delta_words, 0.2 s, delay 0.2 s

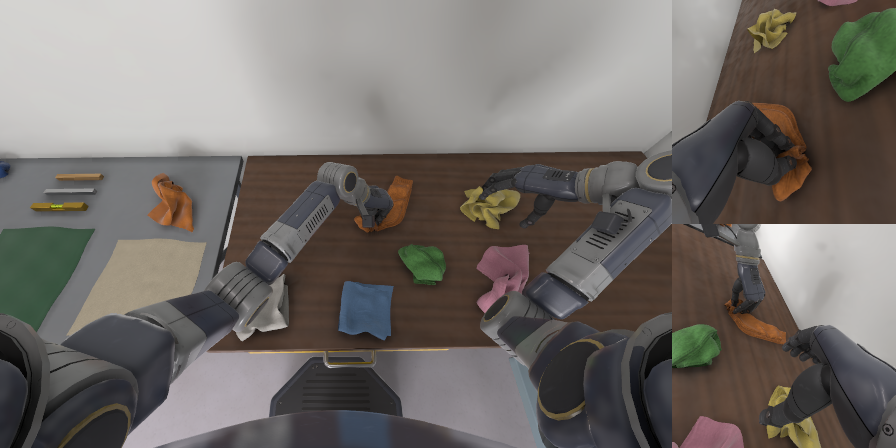R 368 485 351, -11 99 10, -72 -15 68, 85, tips 15 -3 124, 21 97 125, 4 97 125, -13 97 122, -28 96 106. L 109 651 424, -2 100 -1, -92 -3 -39, 1, tips 14 -34 124, 21 -50 126, 3 -49 126, -13 -47 121, -28 -49 109. Base. Head 0 57. Camera 1470, 0 84 54, 100 0 0

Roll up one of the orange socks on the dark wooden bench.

R right 0t500500500i500500500m500500500r500501500l500502500 L right 1 up 3 away 1 tipaway 1 tipright 3 close 1t506458478i497523488m502513492r500500500l500500500 B500500500
